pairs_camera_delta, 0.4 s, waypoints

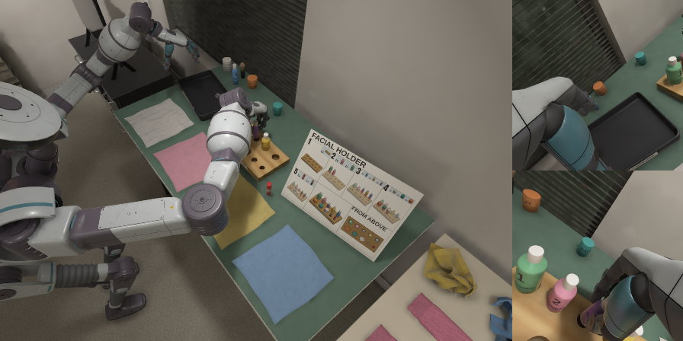R -4 -190 1332, 1 60 80, 75 -54 39, 19, tips 21 35 153, 30 74 154, 6 75 154. L -339 -491 1395, 1 60 80, -91 34 -25, 119, tips 22 14 152, 30 -130 154, 6 -130 154. Base. Camera 1054, -1 -60 -80

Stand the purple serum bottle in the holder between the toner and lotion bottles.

R: position x=+0 y=+4 z=+5 rotation rx=-0.3 ry=-0.3 rz=+0.2 grip=-15 thumb thumb_x=+1 thumb_y=+13 thumb_z=-3 index index_x=+0 index_y=-8 index_z=-3 middle middle_x=+0 middle_y=-6 middle_z=-2 | L: position x=+0 y=+0 z=+1 rotation rx=+0.0 ry=-0.1 rz=+0.0 | base forward=+0 left=+0 turn_left=+0.0
